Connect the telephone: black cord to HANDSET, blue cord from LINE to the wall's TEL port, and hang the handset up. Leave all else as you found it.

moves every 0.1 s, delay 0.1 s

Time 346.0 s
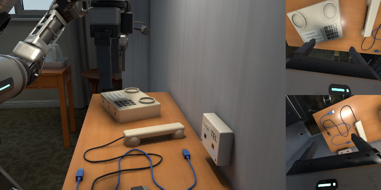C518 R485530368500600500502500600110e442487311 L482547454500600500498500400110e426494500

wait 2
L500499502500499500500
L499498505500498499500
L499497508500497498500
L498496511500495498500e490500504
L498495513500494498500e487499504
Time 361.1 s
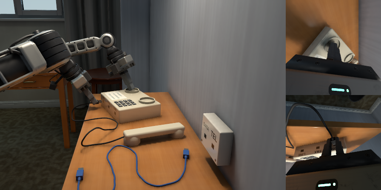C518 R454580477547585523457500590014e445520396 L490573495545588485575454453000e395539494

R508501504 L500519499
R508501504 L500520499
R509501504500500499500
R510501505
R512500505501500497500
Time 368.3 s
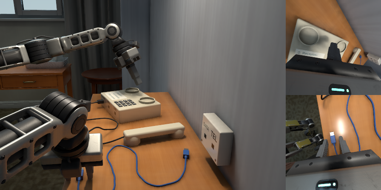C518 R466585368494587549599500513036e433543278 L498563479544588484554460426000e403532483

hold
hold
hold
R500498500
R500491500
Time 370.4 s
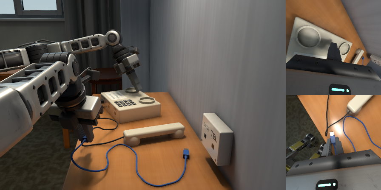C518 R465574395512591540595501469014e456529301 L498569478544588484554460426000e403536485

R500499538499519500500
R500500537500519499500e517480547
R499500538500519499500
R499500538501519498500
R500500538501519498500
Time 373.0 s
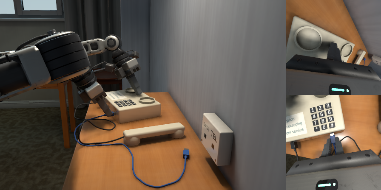C518 R472580447544587521543500410014e463519367 L498573479546587484553459426000e402539486

R515501507502500497500
R517502508502500496500
R515502508
R511501506
R508501505502500499500
R504501503501500500500
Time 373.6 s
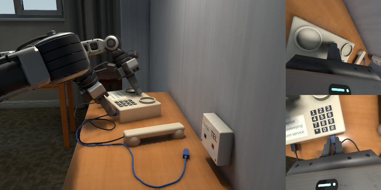C518 R474580448546587521543499410014e464520367 L498573479546587484553459426000e402539486

hold
R504501503
L501520501
hold
R503501503 L501519501
R501500502500500500500 L501516501
R498500500500500501500 L501513501
L501509501
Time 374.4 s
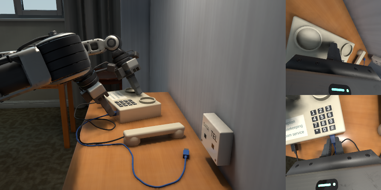C518 R474580448545587521543499410014e464520367 L498573479545588484553459426000e402538486

R498500500500500501519 L501506501501500501500
hold
hold
hold
R500500500 L501504501
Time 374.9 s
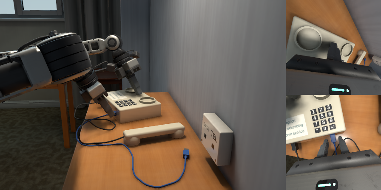C518 R473580448545587521543500410033e464520367 L498573479545588484554460426000e403538485

R498493499 L500494501
R495484498 L497483501
R494476497 L483473502
R494472497 L467472505e473489531
R496475498 L456478507
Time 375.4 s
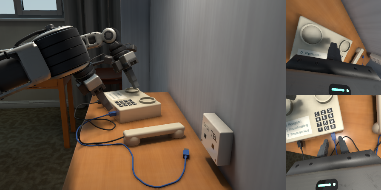C518 R471571447544587521543500410033e462515365 L491563480545588485554460426000e397534492

R498480499 L453484506
R500489500 L461489505
L473493504
L486497502
hold
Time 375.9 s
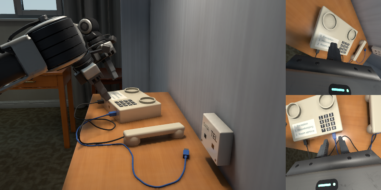C518 R471565446544587521543500410033e462512364 L473558483545588485554460426000e382534504

hold
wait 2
B501500499
B510500490
B525499474
L503501500 B540499459
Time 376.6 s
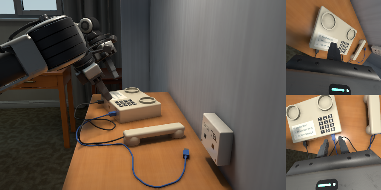C518 R476565445546587519540500408033e465512363 L480557481544588483551460424000e390534505

R503502499 L503502499 B549498449
L501501499 B550498447
B544498453
B532499466
R499499501 B515499484
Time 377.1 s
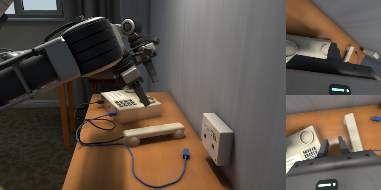C518 R507566433548587511523500403033e481513354 L518558467540588476537460416000e433534507

L497498501
R497498501
hold
hold
hold
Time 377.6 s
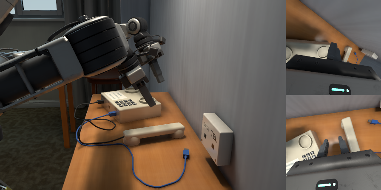C518 R507565432548587511523500403033e481512354 L518558467540588476537460416000e433534507

L500500500
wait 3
R502501495500497500506
R504502489500493501511
R507503482501488501500
R509504478502485501506
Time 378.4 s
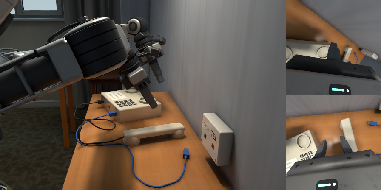C518 R509566429546587515530500405044e482514347 L518558467540588475537460416000e434534507

R511505475502483501500
R511505474502483500506
R510504473502483500500
R510504473502483499500
R511504474502483498500
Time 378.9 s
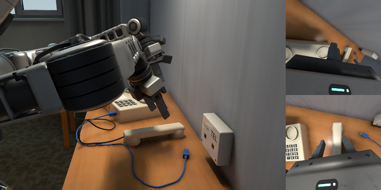C518 R514568415539587532558504419056e481522325 L518558467540588475537460416000e434534507

R511505474503483498500
R510504474503483497500
R510504473503483496500
R511503474504483496500
R511504474504484496500
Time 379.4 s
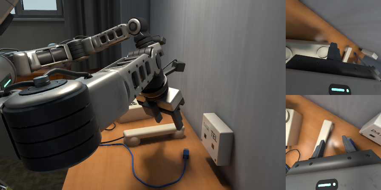C518 R520570401531582548581504441056e475531307 L518558467540588475537460416000e434534507

R509504476503486495500
R508503480503488495500
R506501486503491497500
R504501491502494498500e495501494
R502501495500496499500
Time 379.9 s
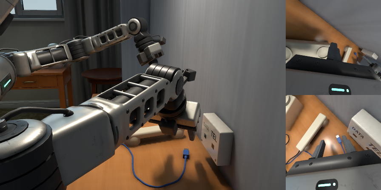C518 R524571390525577559592501461056e469535299 L518558467540588475537460416000e434534507

R501501497500498499500
hold
hold
hold
R501509503
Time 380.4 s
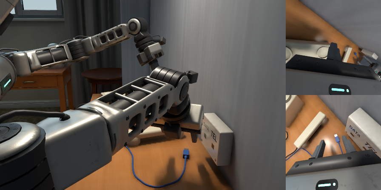C518 R525572389524576560593500463056e469535298 L518558467540588476537460416000e434534507

R502519505
R502524505500501501500
R502523504
R502520503
R501516502
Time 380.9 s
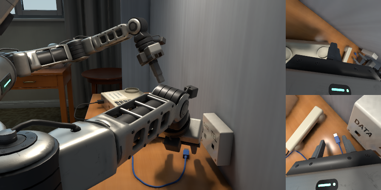C518 R526583392524577560593501462056e471539300 L518558467540588476537460416000e434534507

R500508501
R500503501
hold
R500500500500500500460
R500500499500500500460
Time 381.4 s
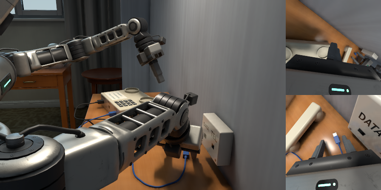C518 R526585392524577560593501462051e471540301 L518558467540588476537460416000e434534507

R500500500500500500460
R500500500500500500480
hold
hold
hold
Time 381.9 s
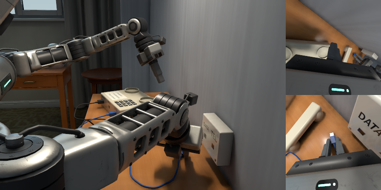C518 R526585392524577560593500462014e471540300 L518558467540588476537460416000e434534507

hold
R500495500
R500486500
R500479500
R500478500
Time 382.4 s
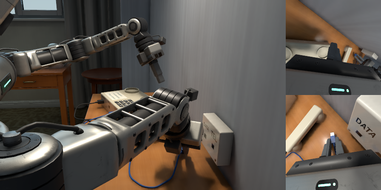C518 R526580392524577560593500462014e471538300 L518558467540588476537460416000e434534507

R500483500
R500492500
hold
hold
R500499498499503500500 L492500497502501503520
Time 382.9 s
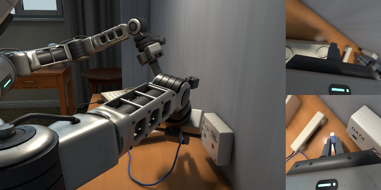C518 R526576392524577560593500462014e471537300 L518558467540588476537460416000e434534507

R500498496498507501500 L482500493505502506540
R500497492497512502500 L472500487507503509500
R501497489497515503500e497490498 L465500484509504512520
R501496489497517503500 L460499483510504513500
R500496488497518503500 L459500483510504514500
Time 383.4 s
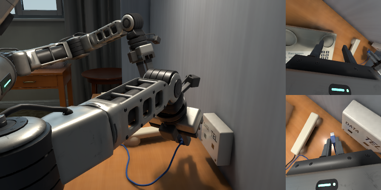C518 R526574388533580549582502442014e469533299 L502558460523596487537479410060e434530506

R500496488497518502500 L459500483509505514500
R501496488497517501500 L462499484508505514500e503484492
R500496489498518501500 L470499488507503511500e500479493
R500495489499518500500 L480499492505502508500e498481495
R500495489499518499500 L490500495
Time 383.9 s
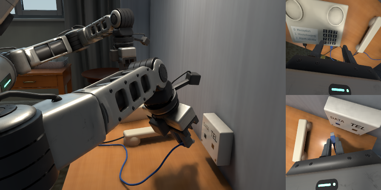C518 R526572381545583533558500419014e469530299 L485557453501600500533500406060e435522502

R501495488499518499500 L497500498
R500495489500518498500
R500495489501518497500
R501495489501517497500
R502496490501517497500
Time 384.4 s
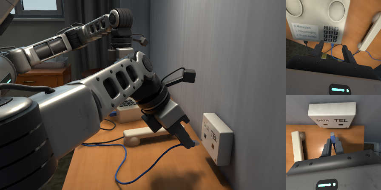C518 R527569375557581516528499404014e468529299 L484557453500600500533500406060e435521502

R503497492501515496500
R503498494501512496500
R506500495501507498500
R508502496501503499500
R508502498e500497501
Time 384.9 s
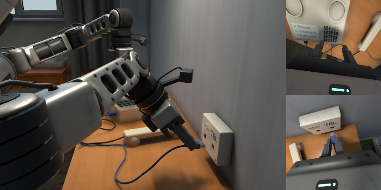C518 R529568371563577506510500400014e469529300 L484557453500600500533500406060e435521502

R505501500
R503500501
hold
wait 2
R501501500
R504501500
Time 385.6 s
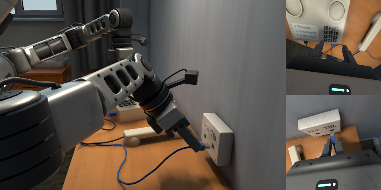C518 R531569371563577506510500400014e470528301 L484557453500600500533500406060e435521502

R507501500500501499500
R508500501
R509500501
R509501501
R511501501500499498500
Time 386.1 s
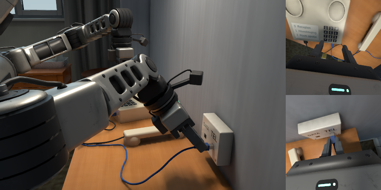C518 R534569372564577506509500400014e471528303 L484557453500600500533500406060e435521502

R511501501
R514501501500500497500
R517501501501500496500
R513501501501500496500
hold
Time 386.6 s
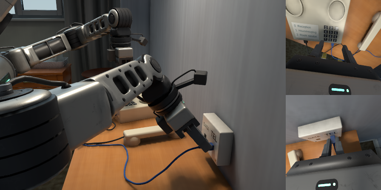C518 R536569372565576506510500400014e471528303 L483557453501600500533500406060e435521502

R509501500500501498500
R505501500500500499500
hold
R505501501501500499500 L501500500
hold
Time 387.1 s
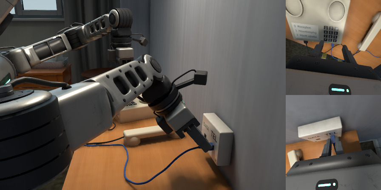C518 R536569372564576506510500400014e471528303 L484557453500600500533500406060e435521502

hold
R502501500500500500500
R499500500
R498500500
R498500500500500501519
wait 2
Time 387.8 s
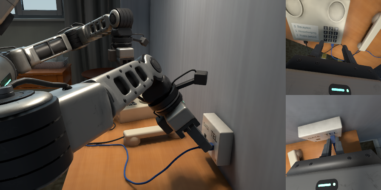C518 R536569372564577506510500400030e471528303 L484557453500600500533500406060e435521502

hold
R499499500 L501501499
R494492499 L505502493
R489484498 L510504484
R482483497500500504500 L517507474
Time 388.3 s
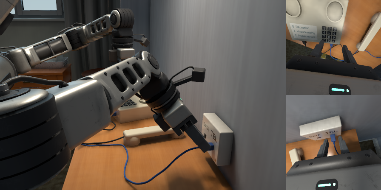C518 R533566371564577506509500400033e470527302 L486558449500600500533500406060e437521499

R475486495500500509500 L523510467
R469491493499500514500 L526512462
R464494491498500517500e494492496 L526511460
R462496490498500518500e494492497 L526511460
R461496490498500519500e494494496 L526511462
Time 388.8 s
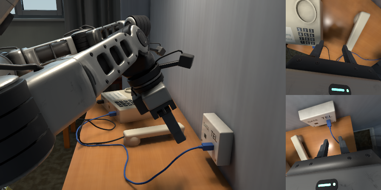C518 R516561367543590504509500400033e467524299 L499564429500600500533500406060e449523479

R461496490498500520500e495494497 L524510466
R461495490498500519500e496496497 L519508472
R462495490498500519500 L513505481
R464495491498500518500 L509503488
R472496493499500514500 L506502493
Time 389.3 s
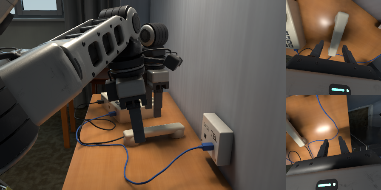C518 R495558362509600501510500400033e464522297 L509567416500600500533500406060e454525462

R480497495499501510500 L503501496
R490499497499501506500 L502501498
R497499500
L500500500
R500500500
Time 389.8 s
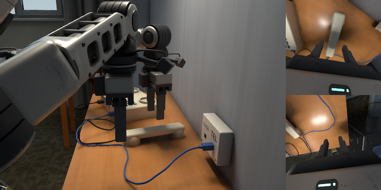C518 R490557361500600500509500400033e464522297 L509568415500600500533500406060e454525460

L500501500
L500507500
L499515499
L499520499
L499522499
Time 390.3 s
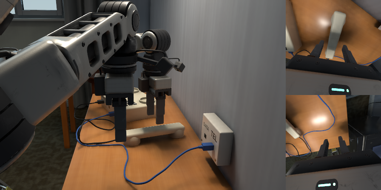C518 R490557361500600500509500400033e464522297 L509573415500600500533500406060e455528461

L500521499e501509503
L500518500e501506502
L500516500e501507502
L500513500e501506501
L500508500
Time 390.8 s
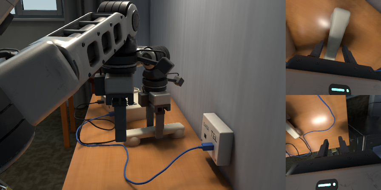C518 R490557361500600500509500400033e464522297 L509583414500600500533500406060e455532462

hold
hold
L500500500500500500460
L500500500500500500460
L500500500500500500460
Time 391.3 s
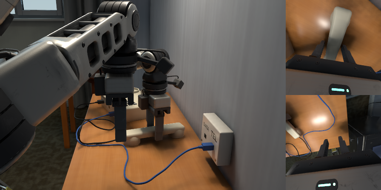C518 R490557361500600500509500400033e464523297 L509584414500600500533500406037e455533462

L500500500500500500490
L500498500500500500490
L500491500500500500490
L500482500
L500474500
L500468500
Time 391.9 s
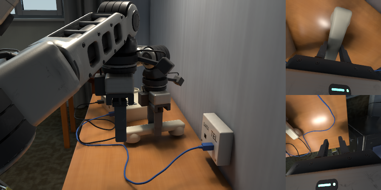C518 R490557361500600500509500400033e464523297 L509579414500600500533500406037e455529462

L500471499
L500478499
L500488500
hold
L500499500
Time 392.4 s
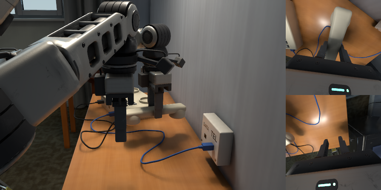C518 R490557361500600500509500400033e464523297 L509567414500600500533500406037e454525459

hold
hold
hold
L499499505500497501500
L498497511500492501500
L497496517500487500500
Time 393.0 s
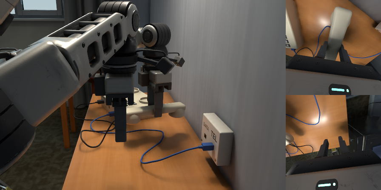C518 R490557361500600500509500400033e464523297 L509567416500600500538500408037e454525461

L496495521500484500500e495494522
L495494524500483500500
L495493525500482500500
L495494524500482500500
L496494524500482500500
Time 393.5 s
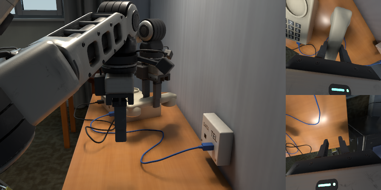C518 R490557361500600500509500400033e464522297 L506564429500600500566500425037e451522473

L496495524500482500500
L495496524500482500500
L495496524500482500500
L496496524500482500500e491496518
L496497524500482501500e491496516
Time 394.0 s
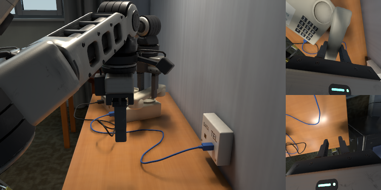C518 R490557361500600500509500400033e464522297 L504562442500600500587500451037e447521484

L496498524500482500500e490497517
L495498524500482500500
L495498524500482500500
L496499524500482500500
L496499524500481500500
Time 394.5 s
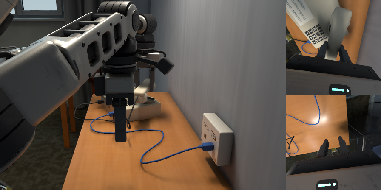C518 R490557361500600500509500400033e464522297 L502561455500600500599500484037e442521493

L496498524500482500500
L495498524500482500500
L495499524500482500500
L496499524500482500500
L496499524500482500500
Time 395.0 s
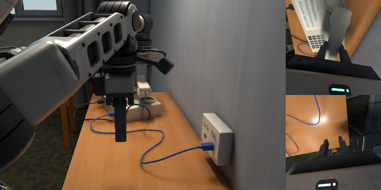C518 R490557361500600500509500400033e464522297 L499561469500600500598500518037e437521500

L496499524500482500500e489497511
L496501520500484500500
L497503514500487500500
L498508509500492500500
L499510506
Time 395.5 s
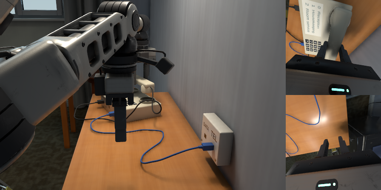C518 R490557361500600500509500400033e464522297 L498563478500600500590500544037e432522505

L500509503
L500505501
L500502500
hold
hold
